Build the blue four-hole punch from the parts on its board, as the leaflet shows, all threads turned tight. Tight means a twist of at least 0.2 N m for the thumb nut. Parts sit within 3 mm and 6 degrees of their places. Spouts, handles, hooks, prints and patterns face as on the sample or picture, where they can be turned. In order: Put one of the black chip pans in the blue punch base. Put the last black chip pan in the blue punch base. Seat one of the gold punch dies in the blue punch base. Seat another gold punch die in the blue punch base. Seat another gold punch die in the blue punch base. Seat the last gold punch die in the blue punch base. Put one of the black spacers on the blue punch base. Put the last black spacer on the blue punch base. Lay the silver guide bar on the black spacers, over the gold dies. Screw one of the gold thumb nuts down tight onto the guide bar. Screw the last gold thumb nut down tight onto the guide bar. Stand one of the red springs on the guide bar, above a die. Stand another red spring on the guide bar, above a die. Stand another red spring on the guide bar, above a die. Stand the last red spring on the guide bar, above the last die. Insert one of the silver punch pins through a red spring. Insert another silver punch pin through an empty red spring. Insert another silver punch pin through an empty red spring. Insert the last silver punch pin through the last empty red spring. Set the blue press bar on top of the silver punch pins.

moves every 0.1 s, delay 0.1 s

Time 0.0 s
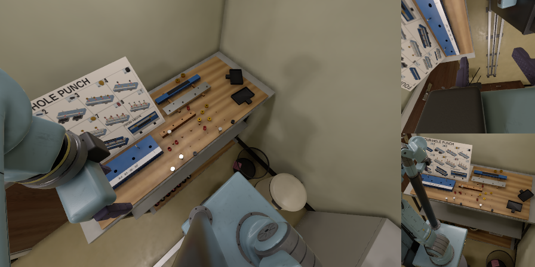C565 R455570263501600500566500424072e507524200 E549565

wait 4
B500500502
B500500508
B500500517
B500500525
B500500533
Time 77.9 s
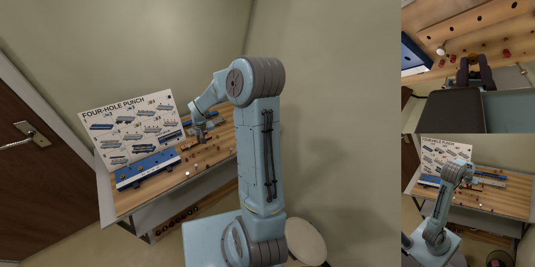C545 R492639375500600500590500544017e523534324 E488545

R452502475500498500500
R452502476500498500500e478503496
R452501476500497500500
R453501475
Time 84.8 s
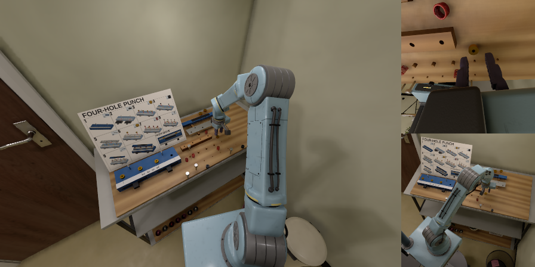C545 R523647397500600500578500562029e543544338 E488545

hold
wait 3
R500506499
R500512499
R500514500
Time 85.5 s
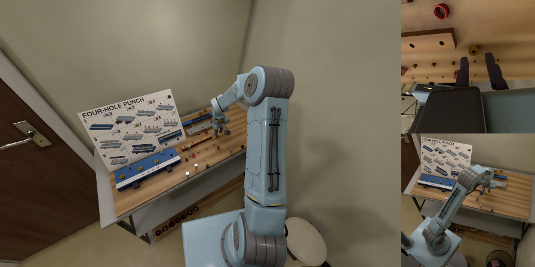C545 R523649397500600500578500562029e542545339 E488545

R500513501
R501510500
R501505500
hold
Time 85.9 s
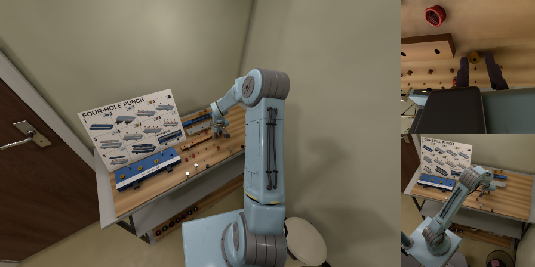C545 R523653397500600500578500562029e542547341 E488545

hold
R500500500500500500471
hold
hold
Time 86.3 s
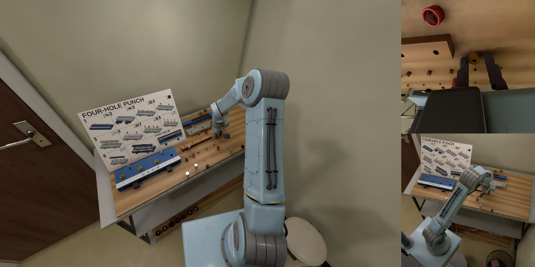C545 R523654397500600500578500562025e542547342 E488545

hold
hold
hold
hold
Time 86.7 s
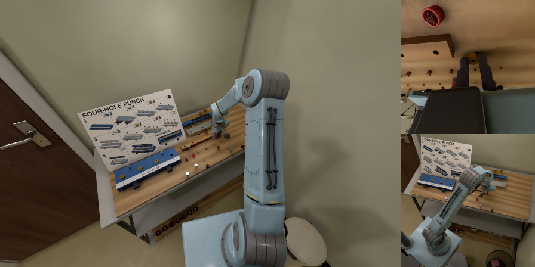C545 R523654397500600500578500562017e542547341 E488545

hold
R500494500
R499486500
R496474498
R491466495
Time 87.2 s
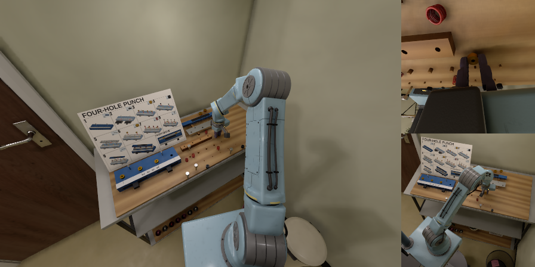C545 R523651397500600500578500562017e542546340 E488545

R479471488500501500500
R466483481500502500500
R459494476500502500500
R458499475500502500500
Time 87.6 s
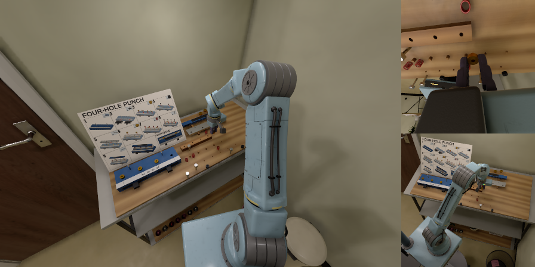C545 R514639392500600500579500561017e538539332 E488545

R457501475499503500500
R457502475499503500500
R457502475500502500500
R458501475500502500500
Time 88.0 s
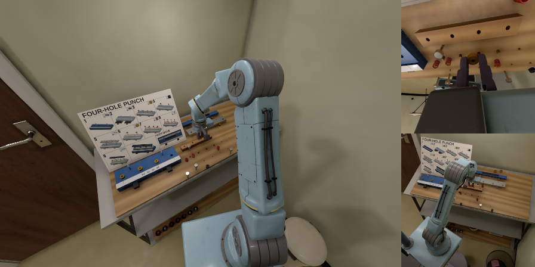C545 R496639381500600500582500558017e528536328 E488545

R457501474500503500500
R458501475500503500500
R459501476500502500500
R461502477500502500500
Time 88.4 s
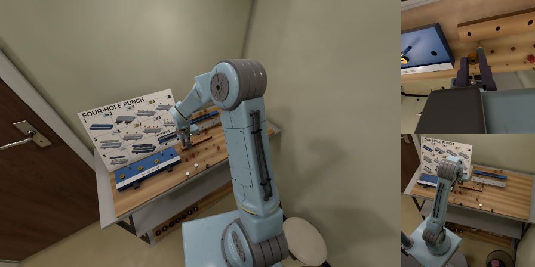C545 R477640370500600500584500554017e517536324 E488545

R468502481
R475501485500501501500
R485502491499501501500e494503501
R492504496e497503504
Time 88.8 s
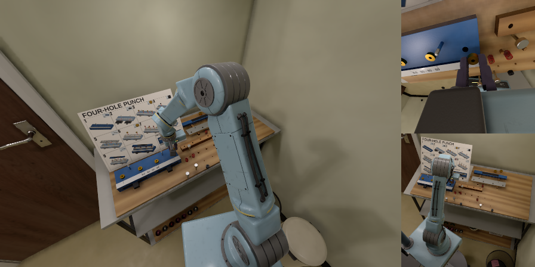C545 R462641361499600500585500552017e509537322 E488545

R497504499e498502503
Re499501501
hold
hold
